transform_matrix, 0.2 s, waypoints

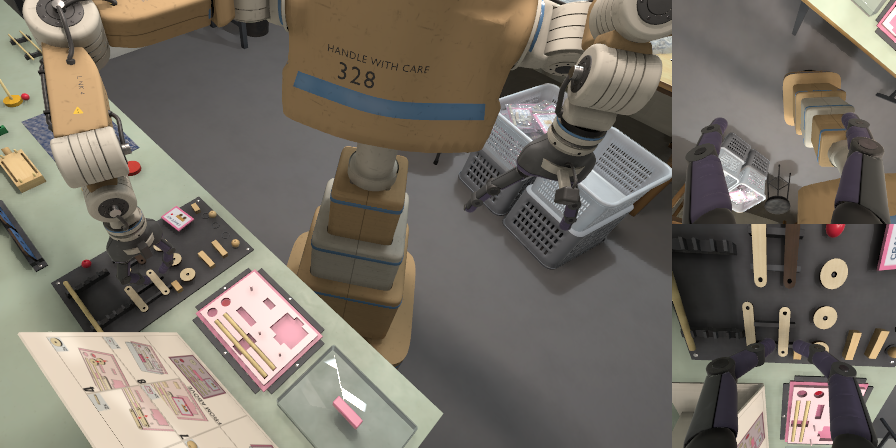R 407 -383 49, 0 0 -100, -84 55 0, 19, tips 0 -18 146, 0 18 147. L 299 232 290, 0 0 -100, 0 -100 0, 126, tips 0 75 146, 0 -74 147. Base. Camera 748 -13 757, -61 -5 -79, -18 98 8
right matrix: -0.550 -0.835 -0.001 0.407 -0.835 0.550 0.002 -0.383 -0.001 0.002 -1.000 0.049; gripper: 0.019; thumb: 0.000 -0.018 0.146; index: 0.000 0.018 0.147
left matrix: 1.000 -0.001 -0.001 0.299 -0.001 -1.000 0.002 0.232 -0.001 -0.002 -1.000 0.290; gripper: 0.126; thumb: 0.000 0.075 0.146; index: 0.000 -0.074 0.147
base: 0.000 0.000 0.000

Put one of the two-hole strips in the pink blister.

right matrix: -0.550 -0.835 -0.001 0.408 -0.835 0.550 0.000 -0.382 0.000 0.001 -1.000 0.049; index: 0.000 0.017 0.147
left matrix: 1.000 -0.001 0.000 0.299 -0.001 -1.000 0.001 0.232 0.000 -0.001 -1.000 0.290
